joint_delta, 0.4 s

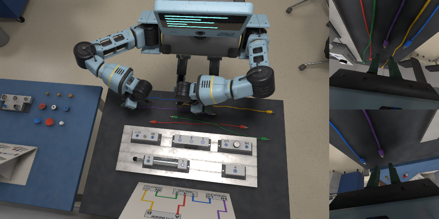R joints 149 55 -113 129 -94 115 -21, 412 -360 67, -1 -61 -79, 100 0 -1, 25. L joints 150 3 -109 104 -67 105 3, 408 75 70, 0 60 -80, -100 0 0, 25. Torso joints 273. Base. Camera 856 5 1154, -36 -13 -92, -13 99 -9

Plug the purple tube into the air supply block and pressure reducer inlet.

R501492445507474464519500 L480485471498483479506500 T501
